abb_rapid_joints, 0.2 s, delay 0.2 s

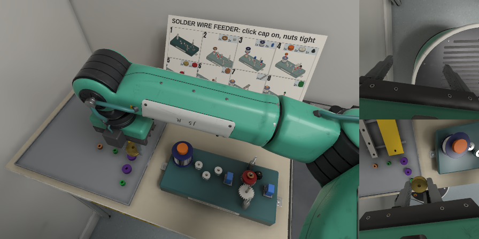R joints 80 22 -81 113 -97 98 -85, 469 -15 1008, 1 1 -100, -10 -100 -1, 34. L joints -32 8 -10 85 0 -43 1, 185 247 432, 16 -1 -99, -20 -98 -2, 110. Torso joints 666. Camera 261 -185 1434, 58 16 -80, 22 -97 -3
T_ROB_R: MoveAbsJ [80.5,22.2,-81.1,113.1,-96.7,97.8,-84.7], vmax, fine, tool0;
T_ROB_R: g_MoveTo 33.8;
T_ROB_L: MoveAbsJ [-32.2,8.3,-10.0,85.5,0.2,-43.4,1.3], vmax, fine, tool0;
T_ROB_L: g_MoveTo 110.0;
Set_torso [666.0];

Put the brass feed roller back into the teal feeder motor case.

T_ROB_R: MoveAbsJ [79.1,41.3,-79.1,122.7,-95.2,97.3,-94.0], vmax, fine, tool0;
T_ROB_R: g_MoveTo 24.2;
